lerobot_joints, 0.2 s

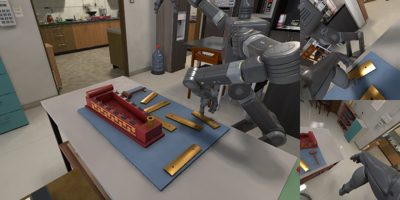R joints 127 20 -75 91 -92 104 -109, 435 -29 477, 0 0 -100, 100 0 0, 96, tips 15 -12 123, 21 106 124, 4 106 125, -13 107 122, -28 104 102. L joints 76 102 -101 129 112 -80 -114, 143 360 58, 0 -1 -100, 68 73 0, 45, tips 15 -17 125, 24 -77 125, 6 -77 125, -10 -40 66, -21 -39 60. Torso joints 285. Base. Camera 209 1125 532, 24 -84 -49, -96 -27 -1
{"right_j1.pos": 126.7, "right_j2.pos": 19.9, "right_j3.pos": -74.9, "right_j4.pos": 91.1, "right_j5.pos": -92.4, "right_j6.pos": 104.0, "right_j7.pos": -109.4, "right_grip.pos": 100, "right_thumb_x.pos": 14.9, "right_thumb_y.pos": -12.0, "right_thumb_z.pos": 123.1, "right_index_x.pos": 21.1, "right_index_y.pos": 105.6, "right_index_z.pos": 124.2, "right_middle_x.pos": 3.9, "right_middle_y.pos": 106.3, "right_middle_z.pos": 125.3, "right_ring_x.pos": -12.5, "right_ring_y.pos": 106.7, "right_ring_z.pos": 121.6, "right_little_x.pos": -28.1, "right_little_y.pos": 104.4, "right_little_z.pos": 102.2, "left_j1.pos": 76.4, "left_j2.pos": 102.0, "left_j3.pos": -100.7, "left_j4.pos": 129.4, "left_j5.pos": 111.9, "left_j6.pos": -79.5, "left_j7.pos": -113.7, "left_grip.pos": 47, "left_thumb_x.pos": 15.2, "left_thumb_y.pos": -17.0, "left_thumb_z.pos": 124.5, "left_index_x.pos": 23.8, "left_index_y.pos": -77.0, "left_index_z.pos": 125.4, "left_middle_x.pos": 6.0, "left_middle_y.pos": -77.4, "left_middle_z.pos": 125.1, "left_ring_x.pos": -9.6, "left_ring_y.pos": -40.4, "left_ring_z.pos": 66.4, "left_little_x.pos": -21.3, "left_little_y.pos": -38.9, "left_little_z.pos": 59.8, "t1.pos": 284.8, "forward.pos": 0.0, "left.pos": 0.0, "turn_left.pos": 0.0}

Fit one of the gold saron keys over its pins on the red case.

{"right_j1.pos": 126.7, "right_j2.pos": 19.9, "right_j3.pos": -74.9, "right_j4.pos": 91.0, "right_j5.pos": -92.4, "right_j6.pos": 104.0, "right_j7.pos": -109.4, "right_grip.pos": 100, "right_thumb_x.pos": 14.9, "right_thumb_y.pos": -12.0, "right_thumb_z.pos": 123.1, "right_index_x.pos": 21.1, "right_index_y.pos": 105.6, "right_index_z.pos": 124.3, "right_middle_x.pos": 3.9, "right_middle_y.pos": 106.3, "right_middle_z.pos": 125.3, "right_ring_x.pos": -12.6, "right_ring_y.pos": 106.7, "right_ring_z.pos": 121.6, "right_little_x.pos": -28.2, "right_little_y.pos": 104.3, "right_little_z.pos": 102.2, "left_j1.pos": 75.0, "left_j2.pos": 100.3, "left_j3.pos": -102.2, "left_j4.pos": 128.2, "left_j5.pos": 110.3, "left_j6.pos": -77.1, "left_j7.pos": -114.0, "left_grip.pos": 47, "left_thumb_x.pos": 15.3, "left_thumb_y.pos": -16.7, "left_thumb_z.pos": 124.6, "left_index_x.pos": 23.7, "left_index_y.pos": -77.0, "left_index_z.pos": 125.3, "left_middle_x.pos": 6.0, "left_middle_y.pos": -77.5, "left_middle_z.pos": 125.1, "left_ring_x.pos": -9.7, "left_ring_y.pos": -40.5, "left_ring_z.pos": 66.5, "left_little_x.pos": -21.0, "left_little_y.pos": -39.6, "left_little_z.pos": 59.5, "t1.pos": 284.8, "forward.pos": 0.0, "left.pos": -0.3, "turn_left.pos": 0.0}
